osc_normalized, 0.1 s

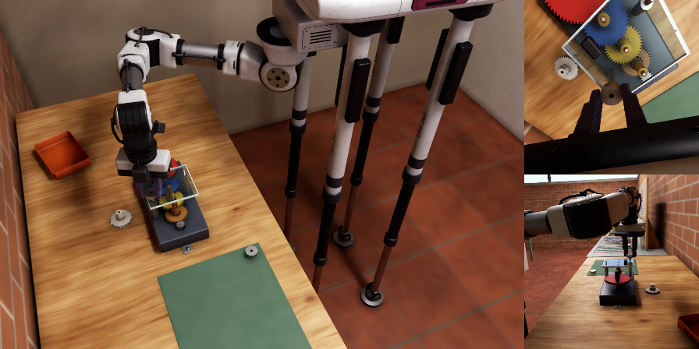R 628 220 991, 1 0 -100, -94 34 -1, 27. Base. Camera 592 1016 1850, -20 -66 -73, -96 28 1

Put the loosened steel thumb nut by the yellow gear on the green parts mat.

[0.002, 0.045, 0.025, 0.005, 0.014, -0.195, 1.00, 0.000, 0.000, 0.000]
